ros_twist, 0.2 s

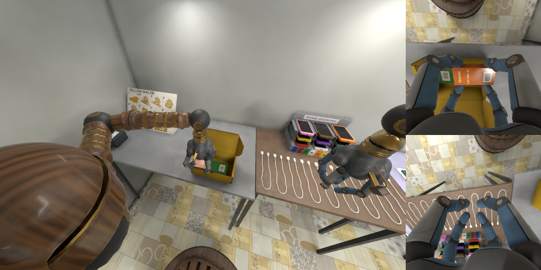R 540 -289 1052, 0 0 -100, 71 71 0, 30, tips 0 -25 179, 25 0 179, 0 25 179, -25 0 179. L 489 227 932, 0 1 -100, -82 57 0, 73, tips 0 46 179, 46 0 178, -1 -47 178, -48 0 178. Base. Head 25 42. Camera 111 35 1520, 67 31 -67, 42 -91 0

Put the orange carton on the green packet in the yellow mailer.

right_twist: {linear: {x: 0.000, y: -0.002, z: -0.001}, angular: {x: 0.00, y: 0.00, z: 0.00}}
right_gripper: {position: 0.030}
right_thumb: {thumb_x: 0.000, thumb_y: 0.000, thumb_z: 0.000}
right_index: {index_x: 0.000, index_y: 0.000, index_z: 0.000}
right_middle: {middle_x: 0.000, middle_y: 0.000, middle_z: 0.000}
right_ring: {ring_x: 0.000, ring_y: 0.000, ring_z: 0.000}
left_twist: {linear: {x: 0.099, y: -0.182, z: -0.014}, angular: {x: -0.01, y: -0.01, z: -0.15}}
left_gripper: {position: 0.058}
left_thumb: {thumb_x: 0.000, thumb_y: 0.000, thumb_z: 0.000}
left_index: {index_x: 0.000, index_y: 0.000, index_z: 0.000}
left_middle: {middle_x: 0.000, middle_y: 0.000, middle_z: 0.000}
left_ring: {ring_x: 0.000, ring_y: 0.000, ring_z: 0.000}
cmd_vel: {linear: {x: 0.000, y: 0.000}, angular: {z: 0.00}}
head: {pan: 0.00, tilt: 0.00}
